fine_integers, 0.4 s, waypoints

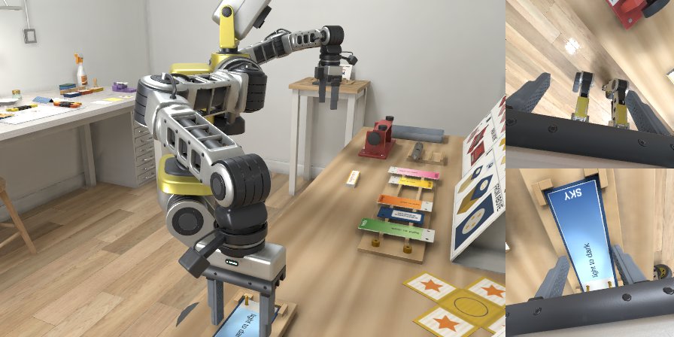R -30 -725 33, 0 -1 -100, -82 57 0, 63. L 375 149 167, 0 0 -100, 0 -100 0, 110. Base. Camera -98 -1232 435, 15 93 -33, 99 -16 1
-2987,-72507,3280,14536,-27819,76,6327,37519,14931,16734,-31416,-17,-6,11000,0,0,0

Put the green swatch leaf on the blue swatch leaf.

1312,-69587,7746,11316,-29245,49,6327,37521,14960,16738,-31420,-17,-7,11000,2,-1,0
